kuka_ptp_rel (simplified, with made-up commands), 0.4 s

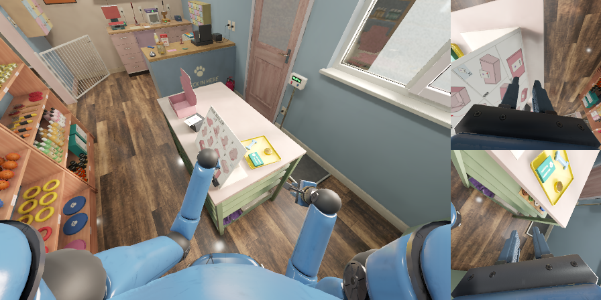R joints 24 -14 142 12 -95 82, 409 -316 1023, 57 -3 -82, 80 -19 57, 30. L joints -23 12 116 -14 -107 28, 524 79 1022, 42 8 -91, -19 98 -1, 30. Torso joints 737. Base. Head 0 50. Camera 104 -2 1659, 65 0 -76, 0 -100 0

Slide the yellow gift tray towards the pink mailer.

R: PTP_REL {A1 0.36, A2 -0.09, A3 0.07, A4 0.26, A5 0.00, A6 -0.25}
L: PTP_REL {A1 -0.21, A2 -0.04, A3 0.15, A4 -0.16, A5 -0.12, A6 0.10}
SET_base({forward 49.7, left -110.3, turn_left 13.66})
